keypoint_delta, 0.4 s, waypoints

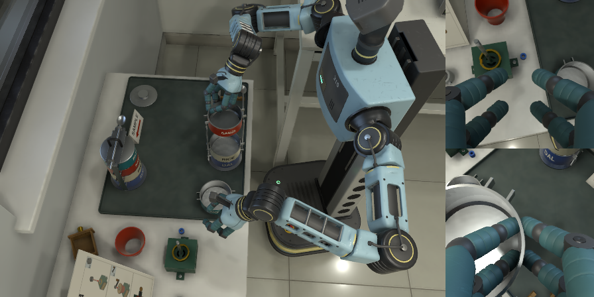R -22 1017 731, -41 82 -39, -69 0 73, 0, tips 18 -6 130, 19 6 131, -19 7 130, -19 -6 130. L -20 1025 383, -55 82 15, 26 0 97, 21, tips 18 19 131, 19 -19 131, -19 -19 131, -19 19 131. Base. Camera 1260, 0 87 50, 100 0 0

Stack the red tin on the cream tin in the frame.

R502585501499501500499500500t500525483i500461466m500461469r500537469 L500500500i500500500m500500500r500500500 B500500500
